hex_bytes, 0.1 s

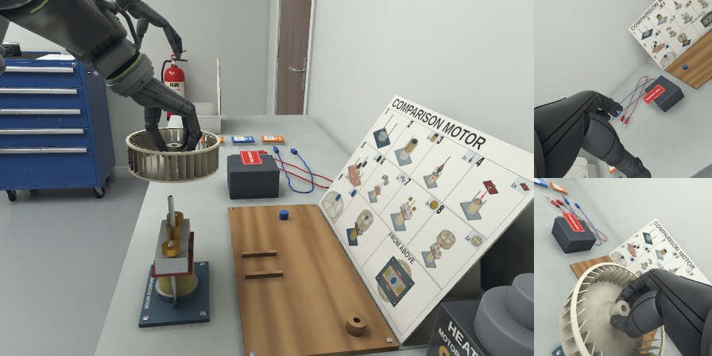R -139 198 554, 0 100 1, 88 0 48, 14, tips 13 28 104, 18 55 106, 4 53 105, -11 48 102, -23 50 91. L -262 97 952, 0 100 0, -99 0 -16, 81, tips 13 10 103, 18 -89 104, 3 -90 105, -11 -90 102, -24 -88 86. Base. Camera 1266, 1 40 92, 100 -4 0

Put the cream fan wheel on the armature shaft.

7207A47EC800800800FFF800800800800800800800800800800800800800800800800800800800800800000800800800800800800800800800800800800800800800800800800
